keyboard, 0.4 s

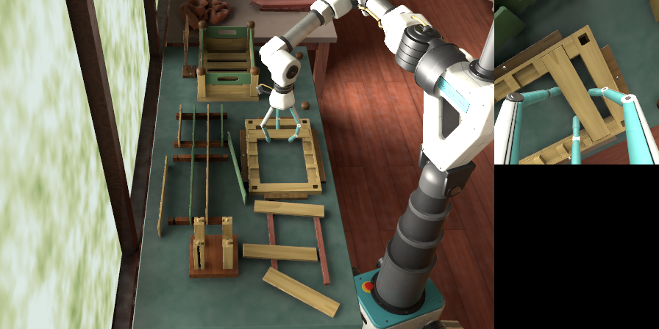R 142 1309 1460, 0 100 2, 84 -2 55, 66, tips 0 -42 200, 29 17 201, -37 20 199. Base. Camera 1328, 2 71 71, 100 -2 0

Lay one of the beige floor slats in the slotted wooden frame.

> r1 s2 z4 thumb 0 -2 0 index 4 3 0 middle -3 0 0
